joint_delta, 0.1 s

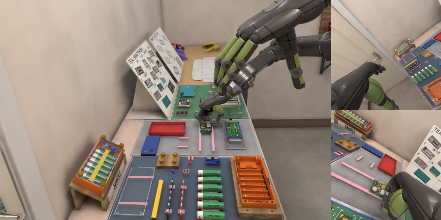R joints 63 65 -81 116 -143 53 -109, 494 -250 853, 9 14 -99, 100 -5 8, 3, tips 17 33 106, 18 59 108, 6 43 71, -10 40 63, -21 40 57. L joints 126 63 -82 111 92 -97 48, 419 274 1214, 0 0 -100, -100 0 0, 96, tips 15 12 123, 21 -106 124, 4 -106 125, -13 -107 122, -28 -104 102. Torso joints 398. Base. Camera 507 700 1368, 14 -90 -42, -99 -12 -7

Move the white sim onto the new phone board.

R505506504526498522508497t500502499i500498499m500500500r500500500l500500500 B500500500
